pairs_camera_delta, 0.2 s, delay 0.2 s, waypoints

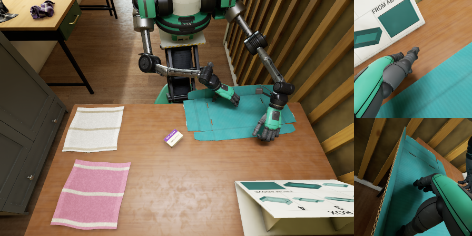R 256 -92 957, 11 55 83, 98 6 -17, 96, tips 16 -11 123, 21 106 124, 3 107 125, -13 107 122, -28 104 102. L 383 60 850, -22 51 83, 7 -84 54, 0, tips 64 -96 80, 23 -81 105, 4 -84 111, -13 -78 106, -32 -69 91. Base. Camera 774, 0 -55 -84

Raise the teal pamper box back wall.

R: position x=+14 y=-14 z=+8 rotation rx=-0.1 ry=+3.3 rz=+1.4 thumb thumb_x=+0 thumb_y=+0 thumb_z=+0 index index_x=+0 index_y=+0 index_z=+0 middle middle_x=+0 middle_y=+1 middle_z=+0 | L: position x=-3 y=+24 z=+11 rotation rx=-0.5 ry=+0.1 rz=-0.4 thumb thumb_x=-1 thumb_y=-1 thumb_z=-1 index index_x=+0 index_y=+0 index_z=+0 middle middle_x=+0 middle_y=+0 middle_z=+0 ring ring_x=+0 ring_y=+0 ring_z=+0 little little_x=+0 little_y=+0 little_z=+0 | base forward=-1 left=+0 turn_left=+0.0
